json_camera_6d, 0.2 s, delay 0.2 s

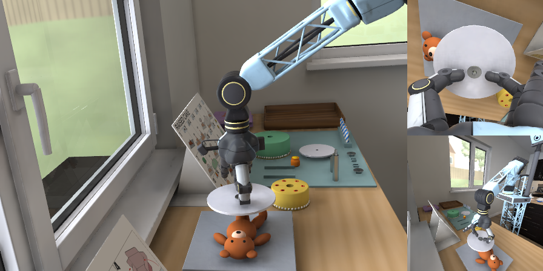R 97 154 1109, 8 95 30, -6 -30 95, 41, tips 0 -33 158, 30 124 158, 0 31 160, -30 121 160. Camera 1398, -9 -95 -31
{"arm": {"position": [0.097, 0.154, 1.109], "rotation": [-0.995, 0.098, -0.030, -0.059, -0.299, 0.952], "gripper": 0.041, "thumb": [0.000, -0.033, 0.158], "index": [0.030, 0.124, 0.158], "middle": [0.000, 0.031, 0.160], "ring": [-0.030, 0.121, 0.160]}}

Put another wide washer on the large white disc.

{"arm": {"position": [0.097, 0.152, 1.109], "rotation": [-0.995, 0.098, -0.030, -0.059, -0.299, 0.952], "gripper": 0.041, "thumb": [0.000, -0.033, 0.158], "index": [0.030, 0.125, 0.156], "middle": [0.000, 0.031, 0.160], "ring": [-0.030, 0.125, 0.157]}}
